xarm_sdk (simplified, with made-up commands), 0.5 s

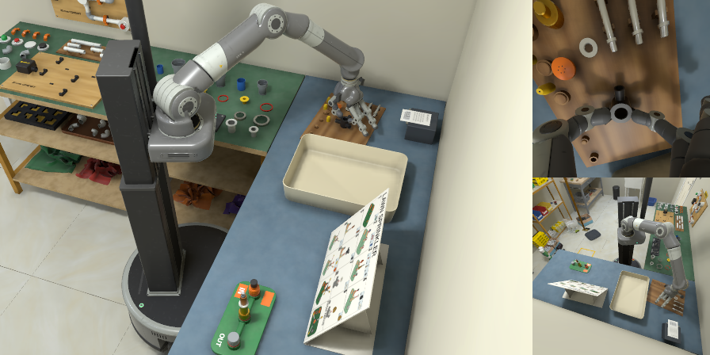R 663 322 42, 2 -3 -100, 70 -71 4, 30, tips 0 -28 158, 30 125 157, 0 26 161, -30 125 157. Base. Camera 337 -1371 1413, 0 70 -71, 100 -1 0
arm.set_servo_cartesian([663.0, 322.3, 41.6, 178.0, 0.3, 44.5])
arm.set_gripper_position(168)
arm.move_thumb(0.0, -27.9, 158.4)
arm.move_index(30.3, 125.0, 156.5)
arm.move_middle(0.0, 25.5, 160.7)
arm.move_ring(-30.3, 124.9, 156.7)
base.move(0.0, 0.0, 0.0)

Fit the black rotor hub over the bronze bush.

arm.set_servo_cartesian([663.1, 321.7, 58.3, 178.0, 0.3, 44.5])
arm.set_gripper_position(74)
arm.move_thumb(0.0, -25.0, 156.3)
arm.move_index(30.3, 117.2, 163.0)
arm.move_middle(0.0, 19.5, 157.7)
arm.move_ring(-30.3, 116.5, 163.7)
base.move(-0.1, 0.0, 0.0)
